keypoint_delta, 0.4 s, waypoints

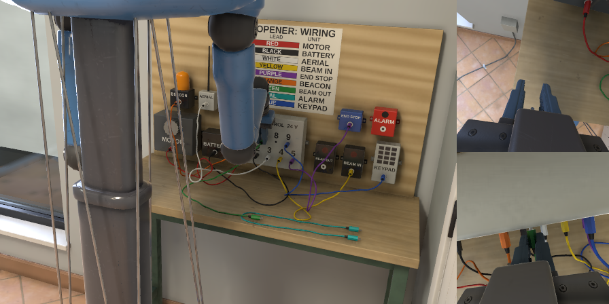R 138 532 1630, 14 92 35, 93 0 -36, 13. L -378 514 1586, 13 92 36, 94 0 -34, 27. Base. Camera 699, 1 34 94, 100 -3 0

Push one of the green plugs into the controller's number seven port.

R504500511513500497489500506 L500500500 B500500500
